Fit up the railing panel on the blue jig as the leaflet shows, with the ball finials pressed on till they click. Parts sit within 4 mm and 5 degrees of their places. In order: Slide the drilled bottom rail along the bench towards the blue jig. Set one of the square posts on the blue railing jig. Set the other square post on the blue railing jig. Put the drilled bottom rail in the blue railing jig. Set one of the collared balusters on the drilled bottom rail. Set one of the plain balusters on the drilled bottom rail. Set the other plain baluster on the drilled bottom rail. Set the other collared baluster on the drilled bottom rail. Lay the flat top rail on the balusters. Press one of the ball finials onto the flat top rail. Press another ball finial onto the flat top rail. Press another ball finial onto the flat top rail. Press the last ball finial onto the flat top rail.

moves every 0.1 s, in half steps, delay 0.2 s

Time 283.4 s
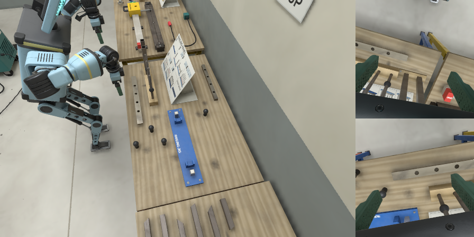C555 R419706446500600499472501596110e363647392 L384680526501600500472501596110e359642596

hold
B500499501
B501497502
B502494504
B503491506
B504488509
B505485511
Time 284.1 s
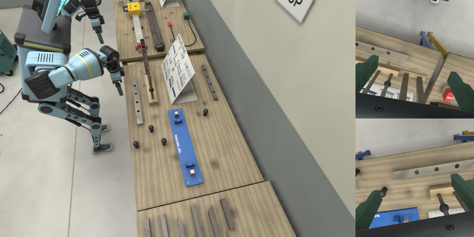C555 R421706446501600499471501596110e366647391 L385680525501600499471501596110e359642595

B506482513
B507480514
B508478516
B508475518
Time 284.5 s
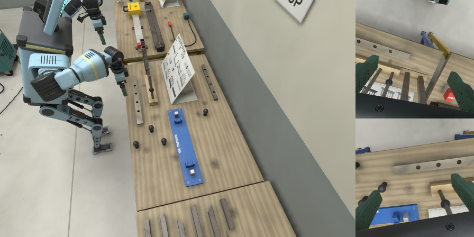C555 R426706444501600499468501595110e375647387 L389680523501600499468501595110e360642591

B509472520
B510471521
B511469523
B511467524
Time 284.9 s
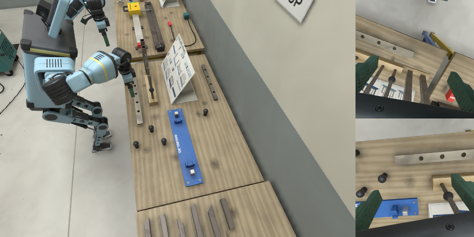C555 R437706442501600499463501593110e389647382 L395680518501600500463501593110e363642585

B512465525
B513465525
B513464526
B513462527
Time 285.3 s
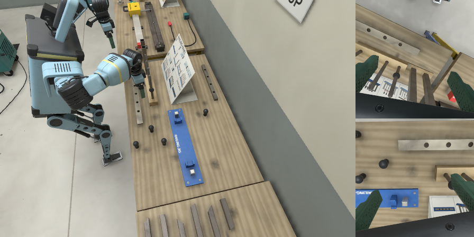C555 R453706440501600500455501589110e408647377 L404680512501600500455501589110e366642577

B513461528
B513462528
B514461529
B514461529
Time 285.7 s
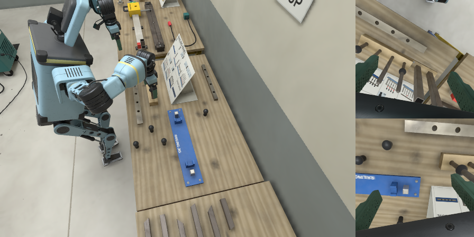C555 R467706439501600500448501586110e429647373 L413680508501600500449501586110e371642568

B513461528
B513462527
B513463527
B513464526
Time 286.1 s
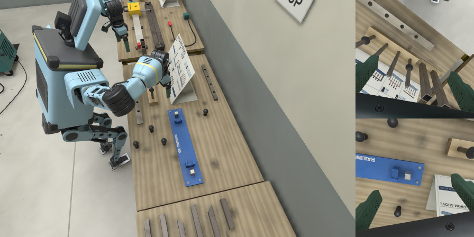C555 R483706440501600500441501581110e452647371 L424680503501600500441501581110e376642560

B512465525
B512467524
B511468524
B510469522
